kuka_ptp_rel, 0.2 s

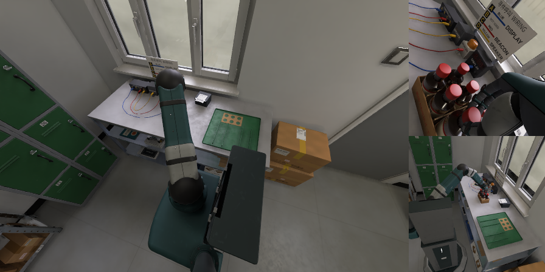R joints 60 51 86 6 0, 404 -577 893, 0 0 -100, 49 -87 0, 20, tips 16 29 124, 24 64 125, 7 64 125. Torso joints 664. Base. Head -72 54. Camera -37 103 1606, 18 -55 -81, -95 -32 0

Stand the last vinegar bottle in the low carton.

PTP_REL {A1 0.09, A2 1.23, A3 -0.28, A4 -0.95, A5 -0.07}
GRIP(5.1)
